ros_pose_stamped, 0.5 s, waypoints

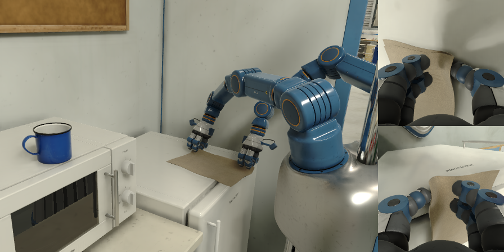R 405 134 883, -25 32 -91, -55 73 41, 27, tips 0 -25 116, 15 24 117, -16 24 118. L 606 286 882, -17 41 -90, 54 -72 -43, 26, tips 0 25 116, 15 -24 117, -15 -24 117. Camera -715 722 1426, 91 -27 -31, -27 -96 5
right_pose: {position: {x: 0.4049, y: 0.1343, z: 0.8828}, orientation: {x: 0.308, y: -0.928, z: -0.197, w: 0.067}}
right_gripper: {position: 0.0269}
right_thumb: {thumb_x: 0.0000, thumb_y: -0.0254, thumb_z: 0.1162}
right_index: {index_x: 0.0152, index_y: 0.0238, index_z: 0.1175}
right_middle: {middle_x: -0.0157, middle_y: 0.0244, middle_z: 0.1176}
left_pose: {position: {x: 0.6059, y: 0.2859, z: 0.8817}, orientation: {x: -0.928, y: -0.297, z: 0.018, w: 0.226}}
left_gripper: {position: 0.0262}
left_thumb: {thumb_x: 0.0000, thumb_y: 0.0251, thumb_z: 0.1156}
left_index: {index_x: 0.0151, index_y: -0.0236, index_z: 0.1174}
left_middle: {middle_x: -0.0149, middle_y: -0.0238, middle_z: 0.1170}

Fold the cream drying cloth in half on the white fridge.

right_pose: {position: {x: 0.4281, y: 0.1151, z: 0.9391}, orientation: {x: 0.357, y: -0.932, z: -0.059, w: 0.016}}
right_gripper: {position: 0.0752}
right_thumb: {thumb_x: 0.0000, thumb_y: -0.0500, thumb_z: 0.1164}
right_index: {index_x: 0.0152, index_y: 0.0478, index_z: 0.1176}
right_middle: {middle_x: -0.0157, middle_y: 0.0479, middle_z: 0.1177}
left_pose: {position: {x: 0.6177, y: 0.2676, z: 0.9367}, orientation: {x: -0.931, y: -0.353, z: -0.027, w: 0.088}}
left_gripper: {position: 0.0328}
left_thumb: {thumb_x: 0.0000, thumb_y: 0.0283, thumb_z: 0.1163}
left_index: {index_x: 0.0151, index_y: -0.0262, index_z: 0.1174}
left_middle: {middle_x: -0.0149, middle_y: -0.0264, middle_z: 0.1171}
